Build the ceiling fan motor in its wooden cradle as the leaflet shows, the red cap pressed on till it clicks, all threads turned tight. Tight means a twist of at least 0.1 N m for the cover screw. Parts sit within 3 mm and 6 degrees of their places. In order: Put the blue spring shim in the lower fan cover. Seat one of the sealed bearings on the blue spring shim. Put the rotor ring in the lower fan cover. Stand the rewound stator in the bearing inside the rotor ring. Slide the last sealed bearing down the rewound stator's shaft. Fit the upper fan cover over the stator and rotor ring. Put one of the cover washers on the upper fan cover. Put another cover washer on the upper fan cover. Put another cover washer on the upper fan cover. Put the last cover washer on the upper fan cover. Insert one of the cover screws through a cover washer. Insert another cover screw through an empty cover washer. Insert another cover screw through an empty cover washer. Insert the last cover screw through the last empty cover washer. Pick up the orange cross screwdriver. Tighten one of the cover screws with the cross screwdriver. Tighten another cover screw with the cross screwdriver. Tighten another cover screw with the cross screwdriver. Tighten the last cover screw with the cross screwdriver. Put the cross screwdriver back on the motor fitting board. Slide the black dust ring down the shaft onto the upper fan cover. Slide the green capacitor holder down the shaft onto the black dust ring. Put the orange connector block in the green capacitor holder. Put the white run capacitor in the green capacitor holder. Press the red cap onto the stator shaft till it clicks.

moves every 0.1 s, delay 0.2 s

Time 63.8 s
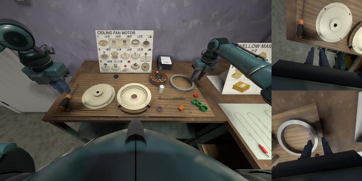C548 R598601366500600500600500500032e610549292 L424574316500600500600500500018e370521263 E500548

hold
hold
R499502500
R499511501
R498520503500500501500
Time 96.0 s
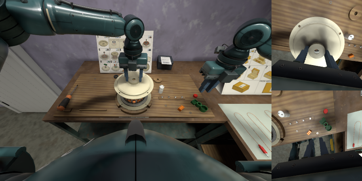C548 R573575317500600499600500499018e627537268 L497576335500600500600500493054e428509308 E500548

L500510500
L500505499
hold
hold
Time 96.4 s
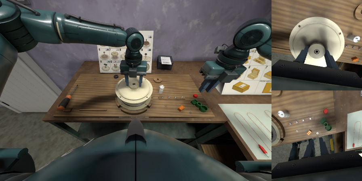C548 R573575317500600499600500499018e627537268 L497584335500600500600500494054e428513310 E500548

hold
hold
L500508500e502501501
L500519501e503507503
L500526500e503511504
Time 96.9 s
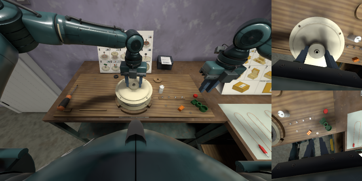C548 R573575317500600499600500499018e627537268 L497585335500600500600500494054e428513310 E500548

L500525500
L500519500
L500512500
L500505500
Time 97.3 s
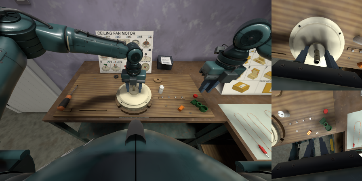C548 R573575317500600499600500499018e627537268 L497596335500600500600500494054e429517311 E500548

hold
hold
L500499500
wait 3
L500498500
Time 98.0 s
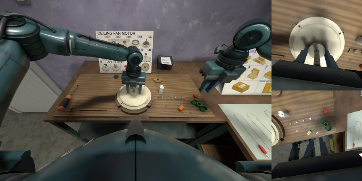C548 R573575317500600499600500499018e627537268 L497598335500600500600500494054e430519312 E500548

hold
hold
hold
R500500500500500500506 L500498500500500500512
L500500500
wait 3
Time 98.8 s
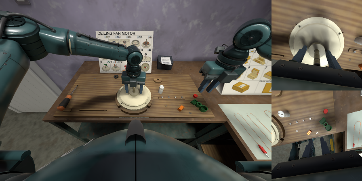C548 R573575317500600499600500499024e627537268 L497598335500600500600500494066e430519312 E500548

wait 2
L500492500
L500479500
R495504500 L496465498
R487512501 L490455497
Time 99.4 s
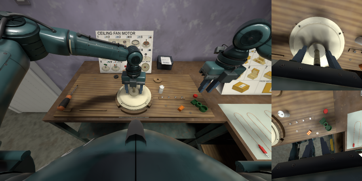C548 R573575317500600499600500499024e627537268 L497597335500600500600500494066e430519312 E500548

R478521503 L477460494e476476486
R470527504501499500500 L461474490
R466530504 L450487487
R465532504 L447494486
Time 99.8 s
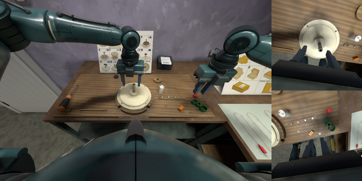C548 R568580318500600499600500499024e625539272 L492580334500600500600500494066e423510308 E500548

R465532504 L446497486
R467531504 L446498486e453503470
R470529504 L446498486e455504466
R475525503 L446498486e457508463
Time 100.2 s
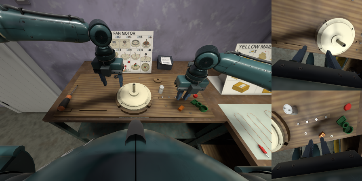C548 R553593320500600499600500500024e619545283 L470576328500600500600500493066e402509298 E500548

R484520502 L446498486e460513461
R493515501501500500500 L446498486e463514458
R498509500 L450498487
L456498488
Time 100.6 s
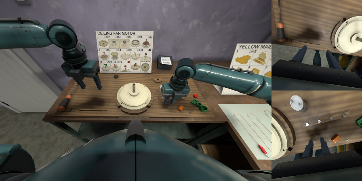C548 R543604321500600499600500500024e611550290 L446575322500600500600500493066e383513282 E500548

L465499491
R500500500 L476499494
L486499497
hold
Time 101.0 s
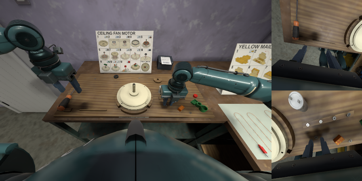C548 R542607321500600500600500500024e611552290 L427575317500600500600500493066e372520266 E500548

hold
hold
hold
R499506500
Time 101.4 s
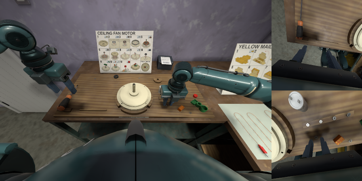C548 R542607321500600500600500500024e611552290 L424574317500600500600500493066e370522264 E500548

R499512500
R499514500
R500511500
hold
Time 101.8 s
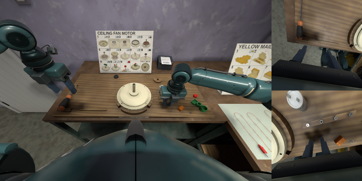C548 R542609321500600500600500500024e611553290 L424574317500600500600500493066e370522264 E500548

hold
R500501500
hold
R500501500499501500475
hold
R500501500500500500500
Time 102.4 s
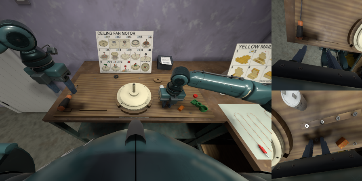C548 R542612321500600500600500500024e611554290 L424574317500600500600500493066e370522264 E500548

hold
hold
hold
hold
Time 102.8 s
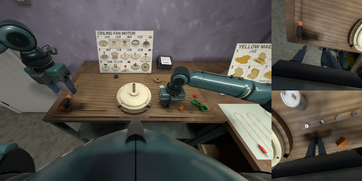C548 R542612321500600500600500500010e611554290 L424574317500600500600500493066e370522264 E500548

hold
R498489500500499500500
R495478500500496500500
R489476499500490500500e494489509
R482481499500485500500e490489513
R478485499500483500500
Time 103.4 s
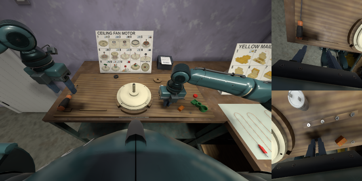C548 R541607321500600500600500502010e610552291 L424574317500600500600500493066e370522264 E500548

R478488498500483500500
R479488498500483500500
R479489499500483500500
R478490499500483501500
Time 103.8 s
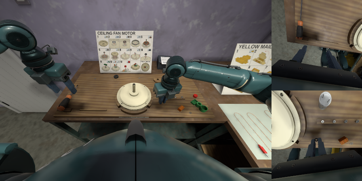C548 R533601320500600500597500526010e604549297 L424574317500600500600500493066e370522264 E500548

R478492498500483501500
R479494498500483500500
R479496498500483500500
R481498499500485500500
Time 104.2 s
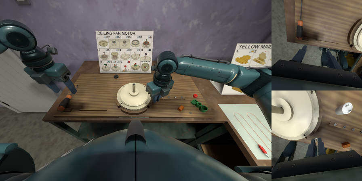C548 R523596319499600500587501550010e597548302 L424574317500600500600500493066e370522264 E500548

R485500499500488500500
R491505499500492500500
R495509499500496500500
R498507500
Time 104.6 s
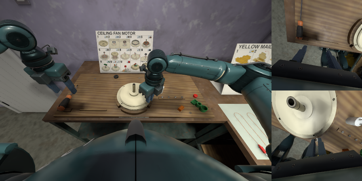C548 R515595319500600500573500568010e589547307 L424574317500600500600500493066e370522264 E500548

hold
hold
hold
hold
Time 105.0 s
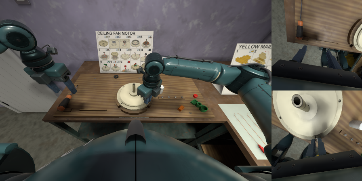C548 R514598319500600500571500570010e588548307 L424574317500600500600500493066e370522264 E500548

R500505498
R500510497
R499513498
R499513500
R499508501
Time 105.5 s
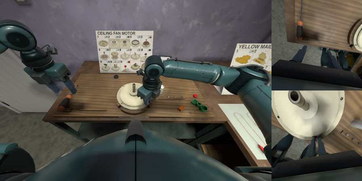C548 R514600318500600500571500570010e588550307 L424574317500600500600500493066e370522264 E500548

hold
hold
R500502500500500500515
hold
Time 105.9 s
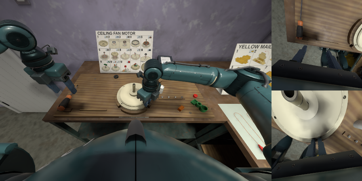C548 R514603318500600500571500570010e588551307 L424574317500600500600500493066e370522264 E500548

hold
hold
R502500502
R502490502
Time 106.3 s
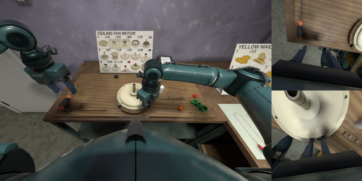C548 R513603318500600500571500571024e588551307 L424574317500600500600500493066e370522264 E500548

R504479500500501500500
R519481498500509500500
R537492496500519500500e536493482
R548501495500524500500
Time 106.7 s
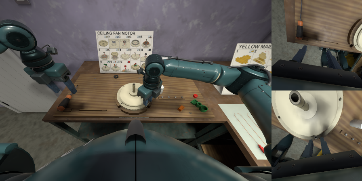C548 R515597318500600500572500569025e589549307 L424574317500600500600500493066e370522264 E500548

R549505495500525500500
R549506495500525500500
R550507495500524500500
R550507495500524500500
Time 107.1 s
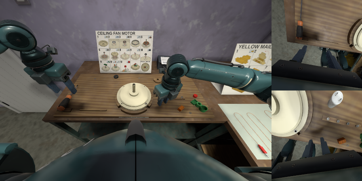C548 R535598316499600500592500539025e605548296 L424574317500600500600500493066e370522264 E500548

R549507495499525499500
R549506495499525499500
R547507495500523500500
R541508496500520500500
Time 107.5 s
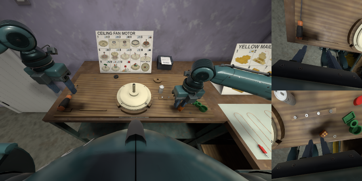C548 R556601314500600500600500503025e621547279 L424574317500600500600500493066e370522264 E500548

R532509497500516499500
R519511498500510499500
R508512499
R502508500
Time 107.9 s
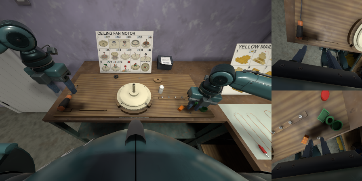C548 R572604312500600500597500476025e629545264 L424574317500600500600500493066e370522264 E500548

R500503500500500500500
hold
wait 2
R499506501
R499513501
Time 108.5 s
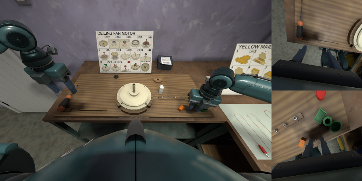C548 R573607312500600500597500474025e629545262 L424574317500600500600500493066e370522264 E500548

R499514500
R499510500
R500505500
hold
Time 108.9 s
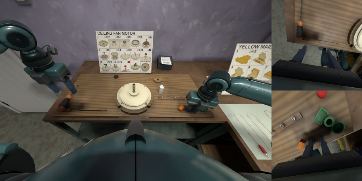C548 R573611312500600500597500474025e629547262 L424574317500600500600500493066e370522264 E500548

hold
R500502500500500500475
hold
hold
hold
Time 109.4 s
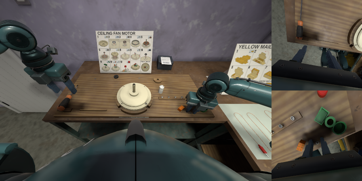C548 R573612312500600500597500474024e629547263 L424575317500600500600500493066e370522264 E500548

hold
hold
hold
hold
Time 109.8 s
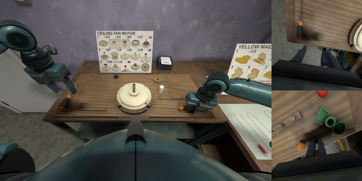C548 R573612312500600500597500474010e629547263 L424575317500600500600500493066e370522264 E500548

R500490500e501493500
R497478501500501500500
R485474510500504500500
R471479519500507500500
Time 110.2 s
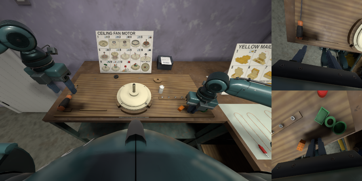C548 R573611312500600500597500474010e629546263 L424575317500600500600500493066e370522264 E500548

R463486526500509500500
R460491528500510500500
R458493528500511500500
R458494529500511500500
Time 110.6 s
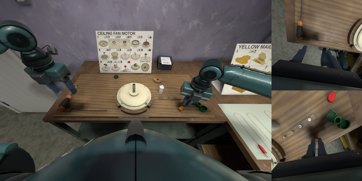C548 R563602319500600500594500465010e623547275 L424575317500600500600500493066e370522264 E500548

R459494528500510501500e465500537
R459494528501510501500e465497533
R459494528501511500500
R459494528500511500500
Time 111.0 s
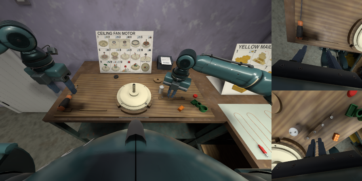C548 R545599332500600499587499451010e609548293 L424575317500600500600500493066e370522264 E500548

R459494528500510501500
R460494527501510501500
R465496524501509500500
R472499519500507500500
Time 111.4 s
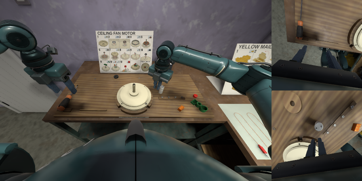C548 R527596344500600499578499437010e591548306 L424574317500600500600500493066e370522264 E500548

R483505512500504500500
R492508506501502500500
R498507502
R499503501
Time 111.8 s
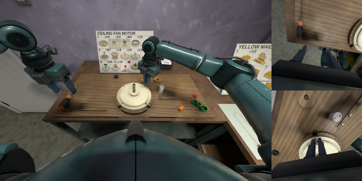C548 R515596352501600499571499429010e577547311 L424575317500600500600500493066e370522264 E500548

hold
hold
hold
R501504501
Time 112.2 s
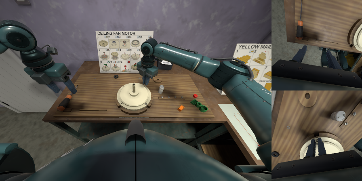C548 R514598353501600500570500429010e576548311 L424575317500600500600500493066e370522264 E500548

R501509502
R500513501
R499512500
R499508499
hold
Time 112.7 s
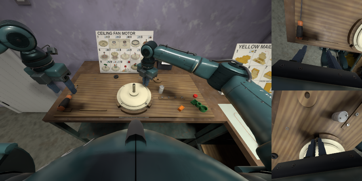C548 R514601353501600500570500429010e576550311 L424575317500600500600500493066e370522264 E500548

hold
hold
R500501500500500500510 L500505512500501500460
L499511524500502500460
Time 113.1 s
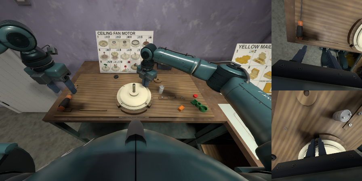C548 R514603353500600500571500429010e576551311 L424575317500600500600500493066e370522264 E500548

L499516536500503500464
R501498500 L499519543501504500500e515495528
R504488498 L499521547501504500500
R509476495e513486498 L499521547501504500500
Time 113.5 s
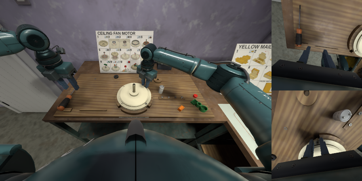C548 R514603353500600500570500429020e576551311 L424580328500600500599500490038e373521270 E500548

R523474487 L499521547500504500500
R537478479 L499520547501504501500
R543482474 L499520547501504501500
R545483473 L499520548501505500500e530510532
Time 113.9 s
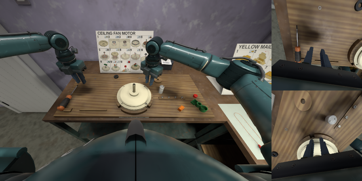C548 R521594349500600501570500429020e582546310 L424589348500600499599500484025e382521284 E500548

R545483473 L498521548501505500500
R546484473 L499520546501504500500
R545484473 L500518540501503500500
R545484473e537490465 L499516533501503500500
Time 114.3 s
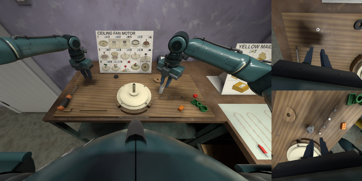C548 R540587338500600501570500429020e601544300 L423598369500600500597500478025e395526298 E500548

R545484473 L499515521
R544485473 L500513509
R540486475 L500508503
R533488480
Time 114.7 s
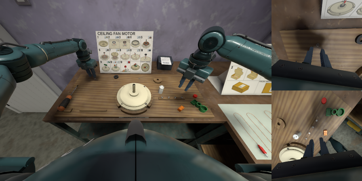C548 R559580326500600500570500429020e617541285 L423606380500600500597500474025e408535307 E500548

R525491486
R516495491
R508497495
hold
